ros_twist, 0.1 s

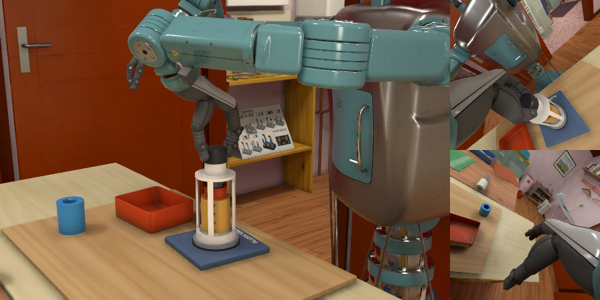R 526 -181 260, 0 0 -100, 100 0 0, 96, tips 15 -12 123, 21 106 124, 4 106 125. L 473 178 192, 1 1 -100, 90 44 1, 33, tips 15 -23 124, 20 -71 125, 3 -71 124. Base. Camera 670 1128 447, -21 -94 -25, -98 22 -1

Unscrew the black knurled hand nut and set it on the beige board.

right_twist: {linear: {x: 0.000, y: 0.000, z: 0.000}, angular: {x: 0.00, y: 0.00, z: 0.00}}
right_gripper: {position: 0.096}
right_thumb: {thumb_x: 0.000, thumb_y: 0.000, thumb_z: 0.000}
right_index: {index_x: 0.000, index_y: 0.000, index_z: 0.000}
right_middle: {middle_x: 0.000, middle_y: 0.000, middle_z: 0.000}
left_twist: {linear: {x: -0.002, y: 0.005, z: 0.000}, angular: {x: -0.01, y: 0.00, z: 1.09}}
left_gripper: {position: 0.019}
left_thumb: {thumb_x: 0.000, thumb_y: 0.000, thumb_z: 0.000}
left_index: {index_x: 0.000, index_y: 0.000, index_z: 0.000}
left_middle: {middle_x: 0.000, middle_y: 0.000, middle_z: 0.000}
cmd_vel: {linear: {x: 0.000, y: 0.000}, angular: {z: 0.00}}
